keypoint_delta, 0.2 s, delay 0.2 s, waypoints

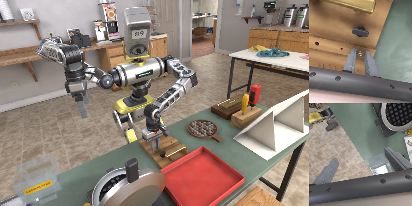R -301 336 631, 0 100 0, 27 0 -96, 110. L -43 632 705, 0 100 0, -85 0 -53, 20. Base. Camera 671, -4 47 88, 100 8 0

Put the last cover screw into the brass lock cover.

R500500500500500500502500501 L499500500518500510484499489 B500500500
